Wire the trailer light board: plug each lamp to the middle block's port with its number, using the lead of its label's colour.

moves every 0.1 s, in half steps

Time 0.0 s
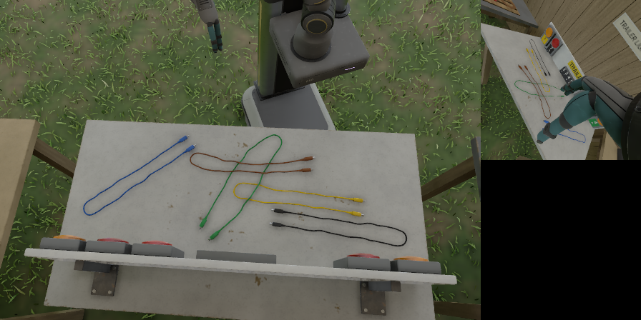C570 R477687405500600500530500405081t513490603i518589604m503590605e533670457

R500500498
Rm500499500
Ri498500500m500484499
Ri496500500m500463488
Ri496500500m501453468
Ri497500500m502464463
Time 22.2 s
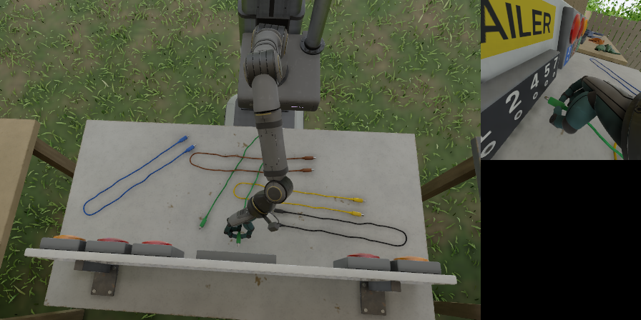C570 R491764283497583445400500506002t515528590i515548591m506537555e509691379

R500500500
Rm500501498
R500502498
R496510489
R494518480
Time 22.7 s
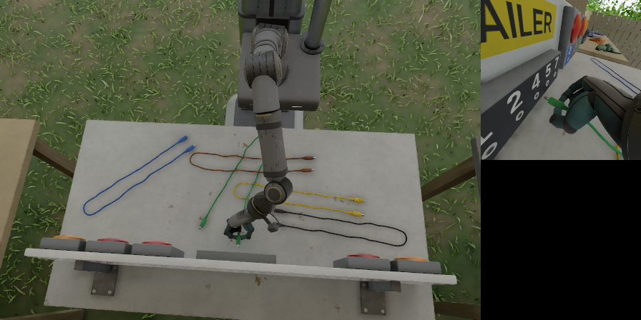C570 R491764283497583444400500506003t515528590i515548591m506538553e509692379

R495516476
R496508479
R499500484
R498498487
R500496490
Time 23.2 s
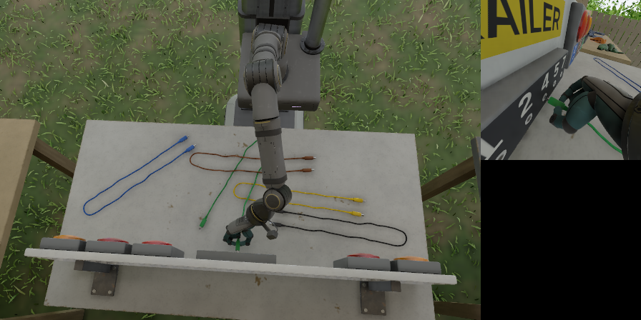C570 R490766278497583444400500506003t515528589i515548591m506538552e509696376

R500494492
R502494492t501507497i501493496
Rt502509497i502491495
Rt502510496i502490494
Rt503512495i503488493
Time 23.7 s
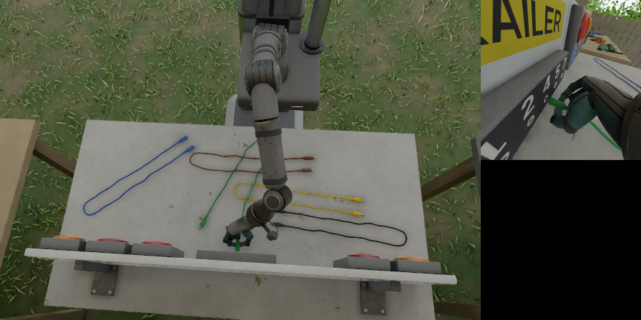C570 R490765278496583444400500507002t514528589i516548591m506538552e509697376

Rt503513494i502487492
Rt503517491i503484489
Rt504521488i505481486
R501498494t504521487i505480485
R502498492t504522487i505479485
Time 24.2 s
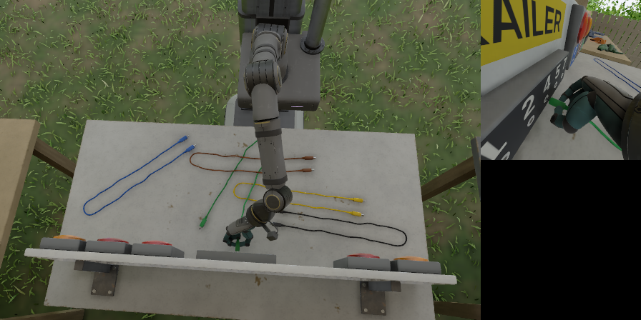C570 R490765278496583444400500507001t514529589i515548591m506538552e509697376

R502496488i505479484
R503496484
R504496482
R504498480
R506498479
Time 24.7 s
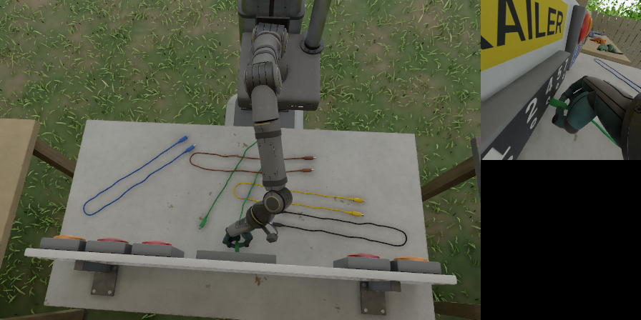C570 R490765276496583444400500507000t511530589i515548591m506538552e509698375

R506498479
hold
R508498481
hold
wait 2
R509498484t509522486i506477482
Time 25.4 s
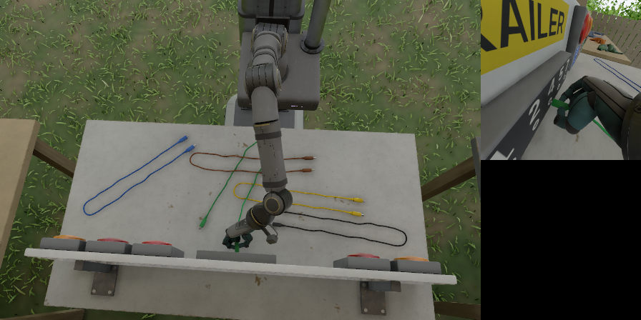C570 R490765276496583444400500508000t509531588i515548591m506538552e509700374

R511496484t509522485
R512496482
hold
R512496480
R512498482
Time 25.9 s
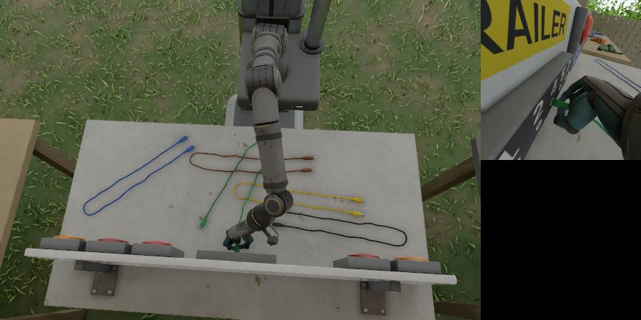C570 R490765275496583444400500508000t510531588i515549592m506538552e509700374

hold
hold
hold
R506498491
R502500500
R499500504
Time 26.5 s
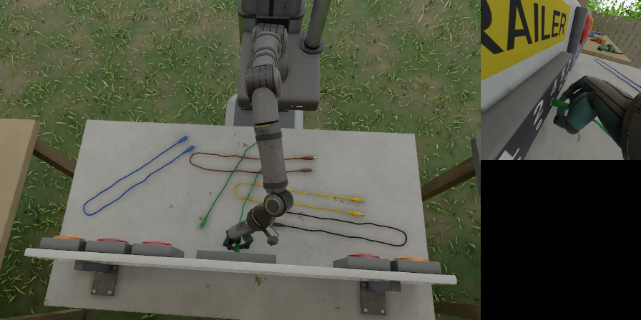C570 R490765275496583444400500507000t510531589i515549592m506538552e509700374

R498500508
hold
R499500504
hold
hold
Rt503513493i503486492
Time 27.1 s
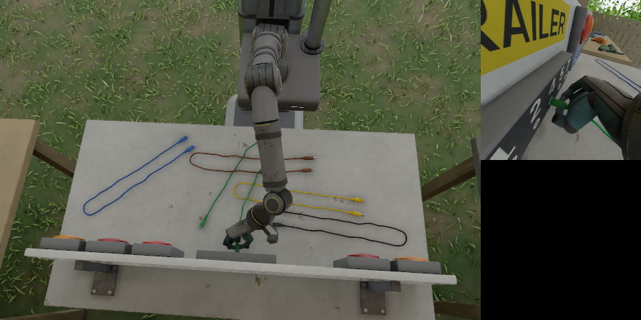C570 R490765276497583444400500506001t512530589i515549592m506538552e509698375

Rt499500500i500499500
Rt500499500i500501500
Rt500499500i500501500
Rt501499499i500502499
Rt500498499i500502499
Rt500492501i499508499m500499504
Rt501490501i499508500m500500505
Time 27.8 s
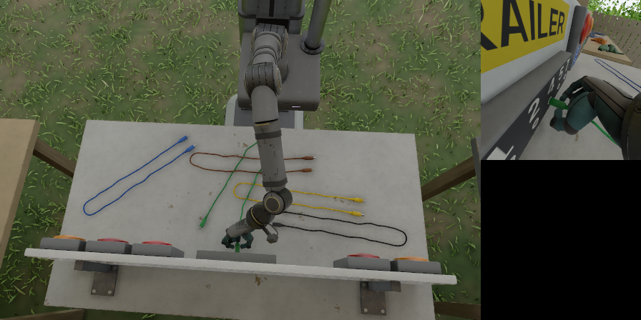C570 R490765276497583444400500506011t512523590i515555591m506537554e509698375

Rt501494501i499506500m500500506
Rm500500505
Rt501501500m500500504
R500498502m500499503
R498488508m500500503
